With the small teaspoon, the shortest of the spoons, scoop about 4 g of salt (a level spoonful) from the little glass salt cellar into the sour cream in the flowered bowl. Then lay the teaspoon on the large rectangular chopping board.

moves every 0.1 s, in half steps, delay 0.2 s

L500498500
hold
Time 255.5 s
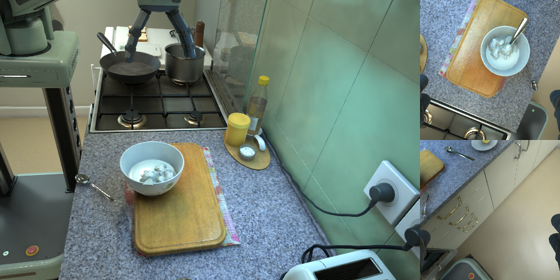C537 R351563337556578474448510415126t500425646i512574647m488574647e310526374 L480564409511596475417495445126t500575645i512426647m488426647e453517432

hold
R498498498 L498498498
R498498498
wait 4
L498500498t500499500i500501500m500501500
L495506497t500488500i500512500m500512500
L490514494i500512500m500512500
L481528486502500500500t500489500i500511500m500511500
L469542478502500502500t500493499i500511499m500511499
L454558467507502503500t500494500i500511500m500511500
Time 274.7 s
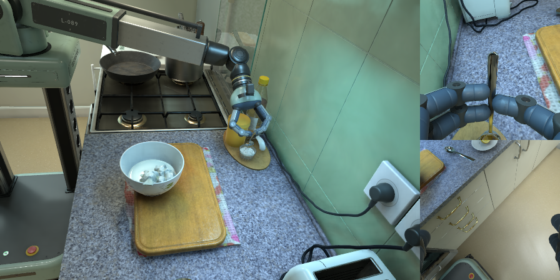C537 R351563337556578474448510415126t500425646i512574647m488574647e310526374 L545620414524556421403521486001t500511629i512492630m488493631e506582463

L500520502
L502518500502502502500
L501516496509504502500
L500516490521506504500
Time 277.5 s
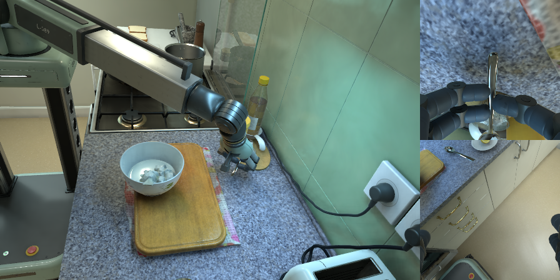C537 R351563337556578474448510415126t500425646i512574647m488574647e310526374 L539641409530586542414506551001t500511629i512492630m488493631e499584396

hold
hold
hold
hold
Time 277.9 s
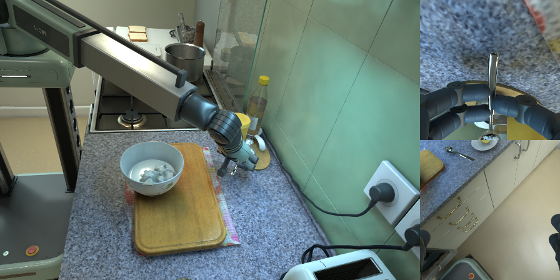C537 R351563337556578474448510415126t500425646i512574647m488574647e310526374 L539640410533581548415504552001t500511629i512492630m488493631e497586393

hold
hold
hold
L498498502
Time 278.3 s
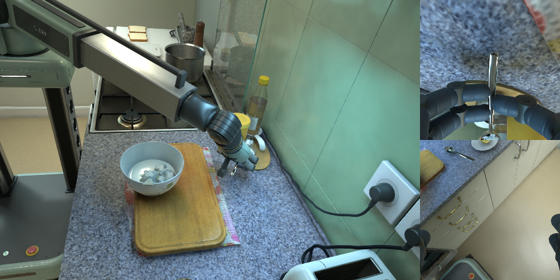C537 R351563337556578474448510415126t500425646i512574647m488574647e310526374 L539640410533581548415504552001t500511629i512492630m488493631e497586393

hold
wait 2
L500498500
hold
hold
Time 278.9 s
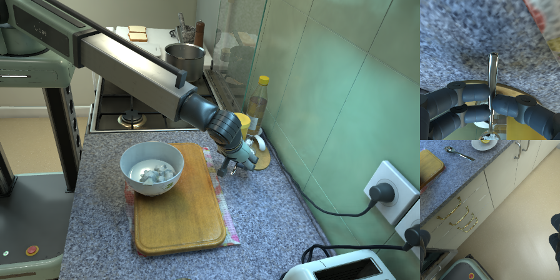C537 R351563337556578474448510415126t500425646i512574647m488574647e310526374 L539640410533581548415504552001t500511629i512492630m488493631e497586393

L500494498492500502500t500497499i500502499
L499488494483498506500
L500480490468496511500
L499476486454494516500t500497498m500503499
L499474486445490518500
L499474486437488522500
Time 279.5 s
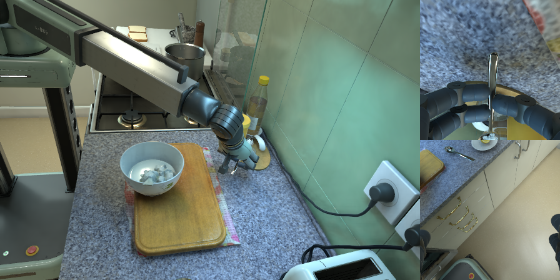C537 R351563337556578474448510415126t500425646i512574647m488574647e310526374 L539639409530587540414507550001t500511630i512492630m488493631e500581398

L503476487435484520500
L508476490435480520500
L513472495434474519500
L519466502436470516500
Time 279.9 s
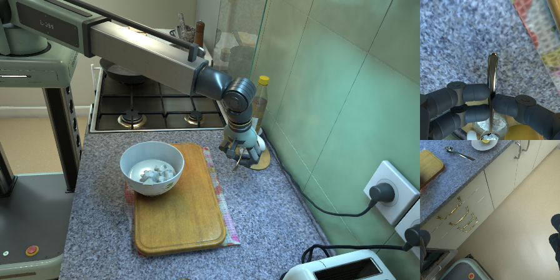C537 R351563337556578474448510415126t500425646i512574647m488574647e310526374 L539635406516599506409512538001t500511630i512492630m488493631e506573412

L522462507436468514500
L523460513437466512500
L523458520437466510500
L522456526436466506500
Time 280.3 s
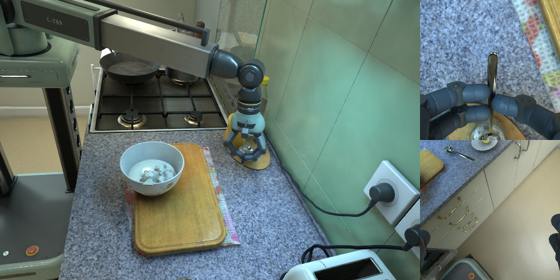C537 R351563337556578474448510415126t500425646i512574647m488574647e310526374 L542631406509597477403514520001t500511630i512492630m488493631e512570429

L519458531435468502500
L516460533434468498500
L510464537434470496500
L508468537438472495500
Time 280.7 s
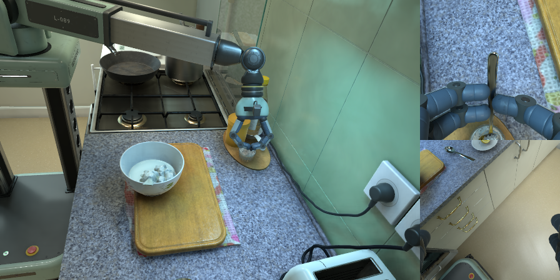C537 R351563337556578474448510415126t500425646i512574647m488574647e310526374 L545624409513583447401514497001t500511630i512492630m488493631e512572447

L508470527452478498500
L511474512473486500500
L512480497495490503500
L508490488507494505500
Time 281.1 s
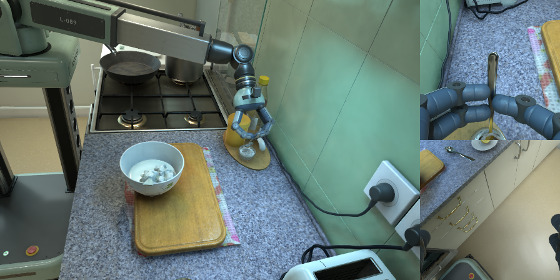C537 R351563337556578474448510415126t500425646i512574647m488574647e310526374 L547619414524563426403511478001t500511630i512492630m488493631e508578460

L504496489511496504500
hold
hold
hold
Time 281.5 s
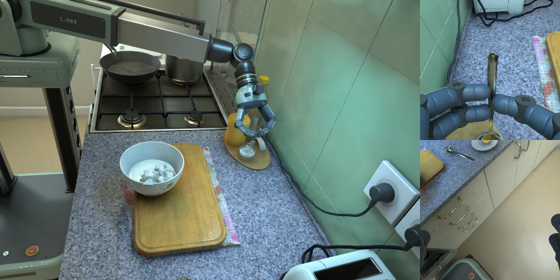C537 R351563337556578474448510415126t500425646i512574647m488574647e310526374 L549618413525565428404510475001t500511630i512492630m488493631e508575458

hold
hold
hold
hold
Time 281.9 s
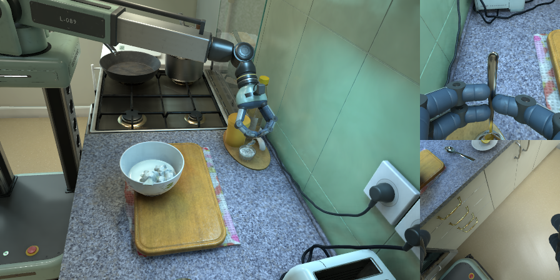C537 R351563337556578474448510415126t500425646i512574647m488574647e310526374 L549618412525566429404510475001t500511630i512492630m488493631e508575457

L497498497
hold
hold
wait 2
L498502502495502497500
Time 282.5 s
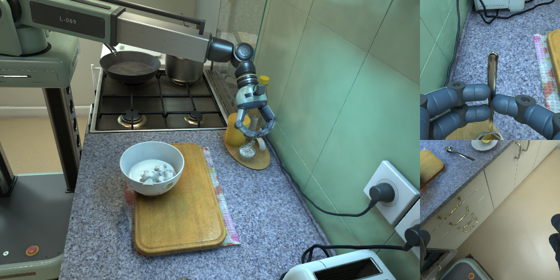C537 R351563337556578474448510415126t500425646i512574647m488574647e310526374 L549618412525566429404510475001t500511630i512492630m488493631e508575457

L497508507491502496500
L498518511486502493500
L498524511484502493500
L498526509487502495500
L499526504
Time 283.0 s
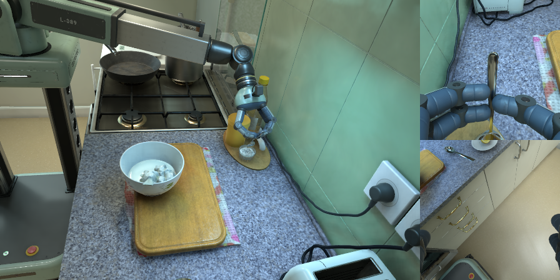C537 R351563337556578474448510415126t500425646i512574647m488574647e310526374 L549620413526561425404511475001t500511630i512492630m488493631e508580460

L500522502
L500520502
L500518500
L500514500
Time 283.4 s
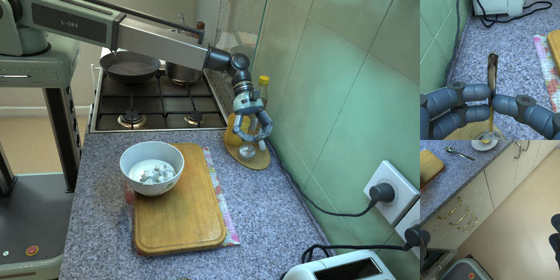C537 R351563337556578474448510415126t500425646i512574647m488574647e310526374 L549624414526557422404512476001t500511630i512492630m488493631e508585462

hold
hold
hold
hold
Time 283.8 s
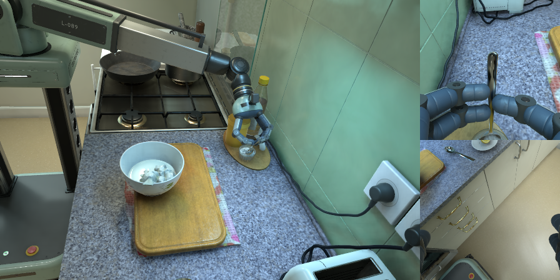C537 R351563337556578474448510415126t500425646i512574647m488574647e310526374 L549627414526557422404512476001t500511630i512492630m488494631e508587462

hold
hold
hold
hold
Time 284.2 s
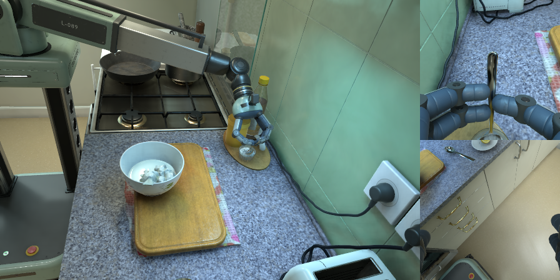C537 R351563337556578474448510415126t500425646i512574647m488574647e310526374 L549627414526557422404512476001t500511630i512492630m488494631e508587462

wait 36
Lt500496497i500501500m500502499
hold
hold
hold
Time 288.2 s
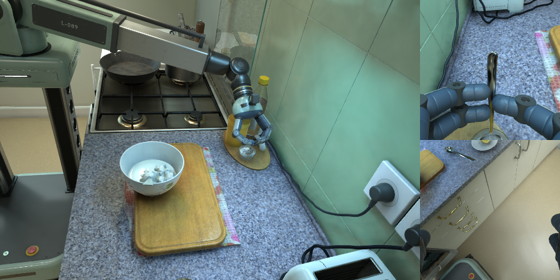C537 R351563337556578474448510415126t500425646i512574647m488574647e310526374 L549627414526557422404512476001t500511630i512492630m488494631e508587462

hold
hold
hold
hold
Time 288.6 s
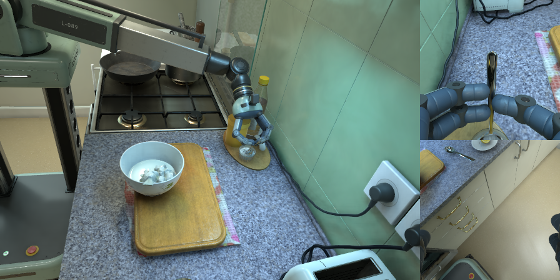C537 R351563337556578474448510415126t500425646i512574647m488574647e310526374 L549627414526557422404512476001t500510629i512491631m488493631e508587462

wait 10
Li500502499
hold
hold
hold
hold
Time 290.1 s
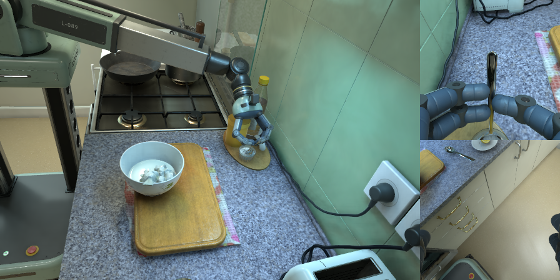C537 R351563337556578474448510415126t500425646i512574647m488574647e310526374 L549627414526557422404512476001t500510629i512491631m488493631e508587462

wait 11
L497502497506504499500
L496506493514508499500
L493510487527512500500
L492514483537516500500
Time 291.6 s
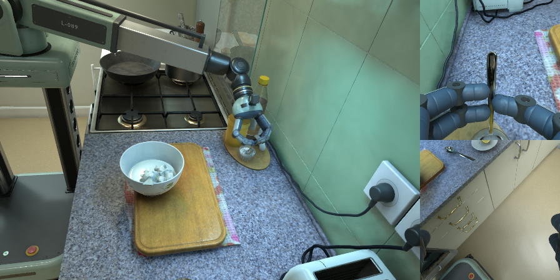C537 R351563337556578474448510415126t500425646i512574647m488574647e310526374 L549627414525559424403512478001t500510629i512491631m488493631e509586461

L490516482543518501500
L490520482547522500500
L488520484547524500500
L489520486545524500500
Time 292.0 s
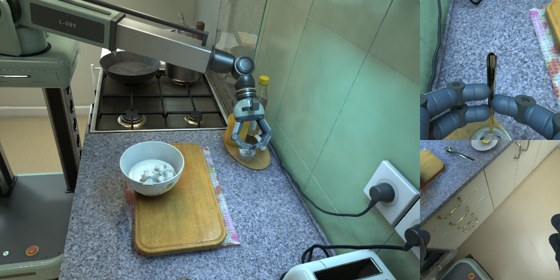C537 R351563337556578474448510415126t500425646i512574647m488574647e310526374 L547631411517577438402516492001t500510629i512491631m488493631e511581453

L487518488537522500500
L490512492529518500500
L493506495
L498502498508506500500i500503498m500502500
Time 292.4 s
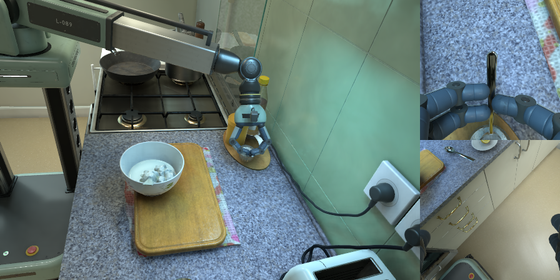C537 R351563337556578474448510415126t500425646i512574647m488574647e310526374 L545634410511588453402516507001t500510629i512491631m488493631e514578443

hold
hold
L498498498
hold
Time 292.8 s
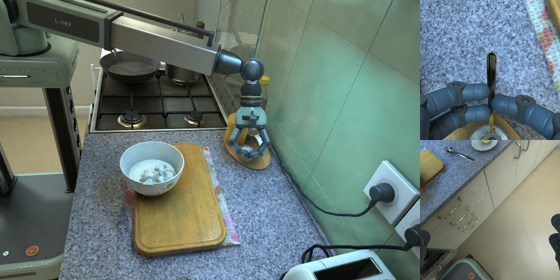C537 R351563337556578474448510415126t500425646i512574647m488574647e310526374 L545635410510589455402516509001t500511629i512491631m488493631e514578442

hold
hold
hold
L498500498506504499500
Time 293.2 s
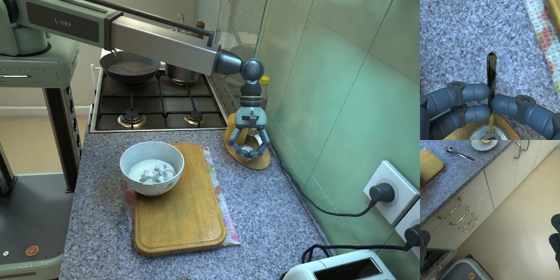C537 R351563337556578474448510415126t500425646i512574647m488574647e310526374 L545635410510589455402516509001t500511629i512492630m488493631e514578442

L495504495514506499500
L490508492524512499500
L488510490532516497500
L486510491538518494500
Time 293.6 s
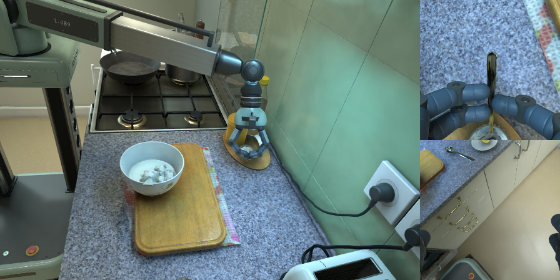C537 R351563337556578474448510415126t500425646i512574647m488574647e310526374 L544636409509592462402515515001t500511629i512492630m488493631e514577438

L483508489541520491500
L482508492543522491500
L482510492543524491500
L483510496541524491500
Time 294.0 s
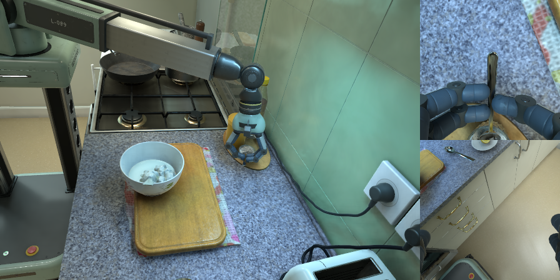C537 R351563337556578474448510415126t500425646i512574647m488574647e310526374 L542638409510597479405515527001t500511629i512492630m488493631e512576428

L483510498541524493500
L483510498541524493500
L484510500543522492500
L486508501543520492500
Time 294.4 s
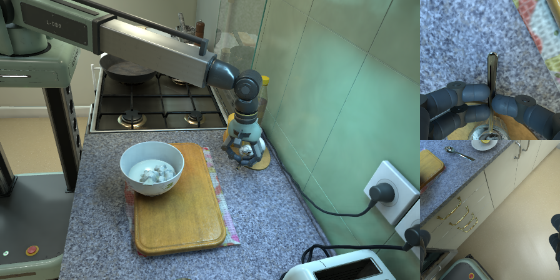C537 R351563337556578474448510415126t500425646i512574647m488574647e310526374 L539640409513599503411510544001t500510629i512492630m488493631e509577417

L488504503543516491500
L491500504544514488500
L493496504544512486500
L493492506544512486500
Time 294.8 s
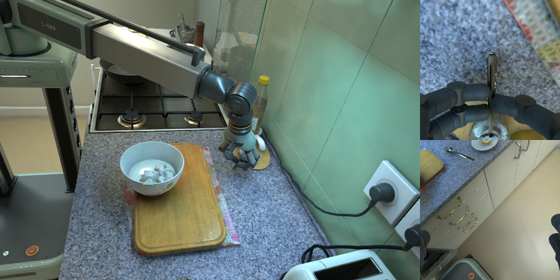C537 R351563337556578474448510415126t500425646i512574647m488574647e310526374 L538641410518596523415504553001t500510629i512492630m488493631e504580406

L493490508542512487500
L495490505536508488500
L497490505526506490500
hold
